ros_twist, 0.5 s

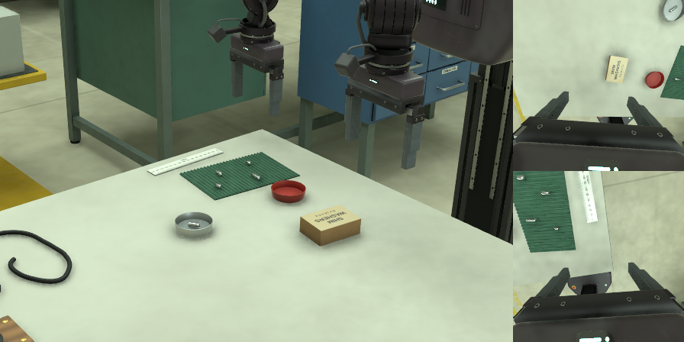R 489 -150 86, 0 0 -100, 0 -100 0, 110. L 569 269 162, 0 0 -100, 0 -100 0, 110. Camera 1421 1093 670, -54 -72 -43, -80 59 2

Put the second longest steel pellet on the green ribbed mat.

right_twist: {linear: {x: 0.001, y: -0.001, z: -0.059}, angular: {x: 0.00, y: 0.00, z: 0.00}}
right_gripper: {position: 0.110}
left_twist: {linear: {x: 0.000, y: 0.001, z: -0.057}, angular: {x: 0.00, y: 0.00, z: 0.00}}
left_gripper: {position: 0.110}
